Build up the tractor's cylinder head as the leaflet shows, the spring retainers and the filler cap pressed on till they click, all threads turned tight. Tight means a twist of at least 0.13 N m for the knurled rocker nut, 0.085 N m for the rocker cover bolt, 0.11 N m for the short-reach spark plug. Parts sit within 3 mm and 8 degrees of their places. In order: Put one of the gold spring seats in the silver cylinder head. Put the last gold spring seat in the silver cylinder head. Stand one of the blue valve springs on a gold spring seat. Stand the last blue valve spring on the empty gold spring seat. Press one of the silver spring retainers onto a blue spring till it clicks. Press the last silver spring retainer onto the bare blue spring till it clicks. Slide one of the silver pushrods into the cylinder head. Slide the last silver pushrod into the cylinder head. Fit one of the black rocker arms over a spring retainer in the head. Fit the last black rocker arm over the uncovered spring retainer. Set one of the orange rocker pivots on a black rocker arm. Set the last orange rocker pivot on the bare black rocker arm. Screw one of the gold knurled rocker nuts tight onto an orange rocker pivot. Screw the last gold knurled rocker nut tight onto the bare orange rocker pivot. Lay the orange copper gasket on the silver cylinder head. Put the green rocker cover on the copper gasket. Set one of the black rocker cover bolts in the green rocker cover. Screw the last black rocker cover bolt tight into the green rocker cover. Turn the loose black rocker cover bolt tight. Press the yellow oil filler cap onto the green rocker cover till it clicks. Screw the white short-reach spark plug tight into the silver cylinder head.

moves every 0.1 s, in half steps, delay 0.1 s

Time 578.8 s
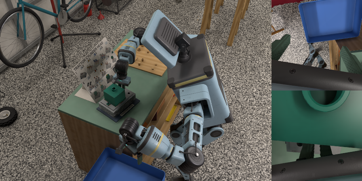C544 R465826579492599490404495528013e500763655 L486786431500600500435500576110e552764409

R501500498502482501488
R503500499497542496500
R503500499493588492500
R504500497492608489500e500498500
R504500497490612489500
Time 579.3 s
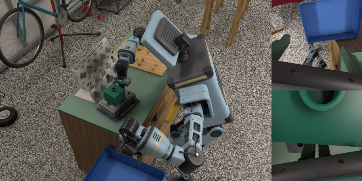C544 R466826579492599491413498549008e500763655 L486786431500600500435500576110e552764409

R502500496490610489500
R501500498492604489500e500500500
R500500500494566493500
R499500502498518499510
R498500504503460504504
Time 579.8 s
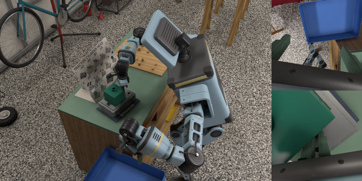C544 R466826578492599491475507596009e499762655 L486786431500600500435500576110e552764409

R498500504507414508500
R496500503508392511500e500496500
R496500503508388511500
R497500501508388511500
R497500501509396509500e499496497
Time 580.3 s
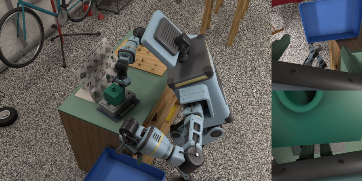C544 R466826579492599490412497547012e500762655 L486786431500600500435500576110e552764409

R497500501506434507500
R498500499501482503488
R503502499497540496500
R503500499493586490500
R503500499492608489500e500498500
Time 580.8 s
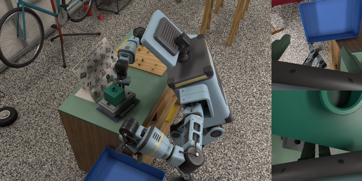C544 R465826579492599491405495530009e500762655 L486786431500600500435500576110e552764409

R504500497492614489500
R504500497492612489500
R501500498491602491500e500500500
R500500500494566495500
R499500502496518498510
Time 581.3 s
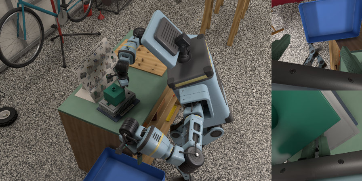C544 R466826578492599491474507596008e499762655 L486786431500600500435500576110e552764409

R498500504503460504504
R497500505507414508500
R496500503509392509500e500496500
R496500503508388511500
R497500501508388511500
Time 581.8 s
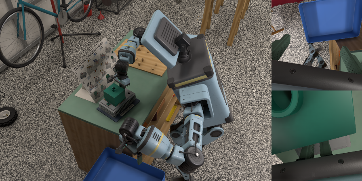C544 R466826579492599491423500564012e500763655 L486786431500600500435500576110e552764409

R497500501509396509500e499496497
R497500501506434507500
R498500499501482503488
R503500499497542496500
R503498499493588492500e500498500
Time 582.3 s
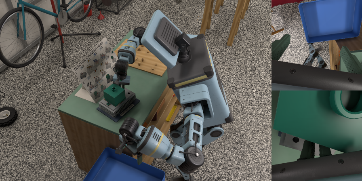C544 R465826579492599490401493514009e500762655 L486786431500600500435500576110e552764409

R504498497492608489500
R504498497490612489500
R503498499490612489500e500500500
R501500498492604489500
R500500500496566494500
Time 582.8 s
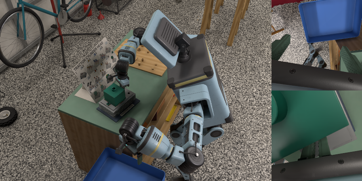C544 R466826578492599490457505590009e500763655 L486786431500600500435500576110e552764409

R499500502498518499510
R498500504503458504504
R498500504507412508500e503496504
R498500504508392511500
R496500503508388511500
